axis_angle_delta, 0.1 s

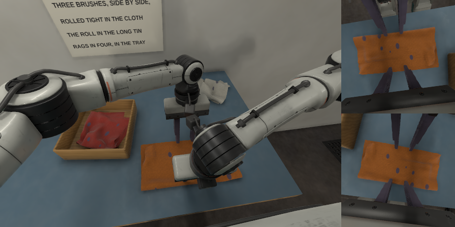R 282 -106 51, 16 -1 -99, -4 -100 0, 42. L 417 -114 44, -18 0 -98, 4 100 -1, 41. Base. Head -10 50. Camera 146 -14 519, 63 -11 -76, -18 -98 0

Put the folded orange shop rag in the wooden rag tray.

right position: 0.0 -0.1 -0.9; rotation: 0.18 0.78 -0.60 0.3
left position: 0.1 0.1 -0.7; rotation: 0.55 -0.09 -0.83 0.9
head: -0.1 0.0
